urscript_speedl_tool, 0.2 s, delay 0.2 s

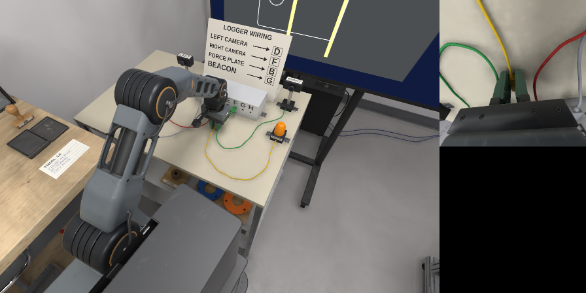R -32 685 622, 0 100 1, -86 0 51, 13. Base. Camera 706, -2 80 60, 100 3 0

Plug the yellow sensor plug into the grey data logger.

speedl(in_tool([-0.066, -0.120, -0.111, 0.00, -0.01, -0.12]), a=5)
rq_move(255)
set_base([0.000, 0.000, 0.00])
